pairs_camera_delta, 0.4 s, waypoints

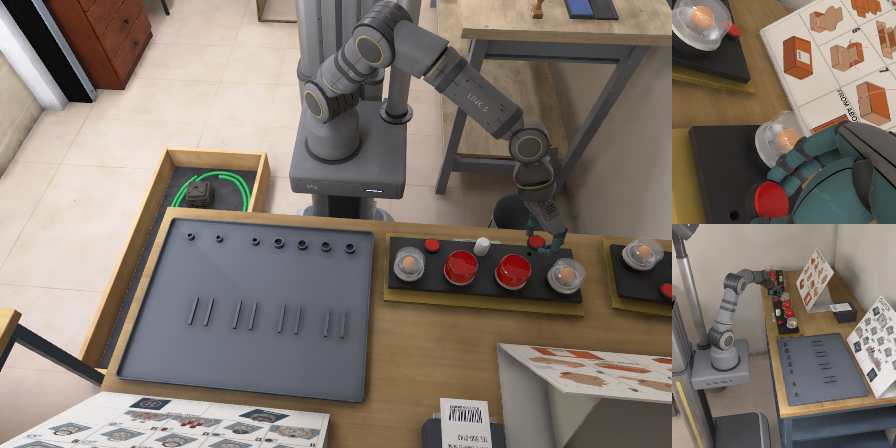R 398 32 888, 2 54 84, 48 73 -49, 27, tips 12 19 105, 20 58 105, 5 59 105. Base. Camera 1735, -3 -55 -83

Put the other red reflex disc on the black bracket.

position x=+3 y=+7 z=+9 rotation rx=-0.3 ry=+0.0 rz=-0.7 grip=-14 thumb thumb_x=+2 thumb_y=+11 thumb_z=-2 index index_x=-1 index_y=-6 index_z=-1 middle middle_x=+0 middle_y=-5 middle_z=-1 | base forward=+1 left=+0 turn_left=+0.0
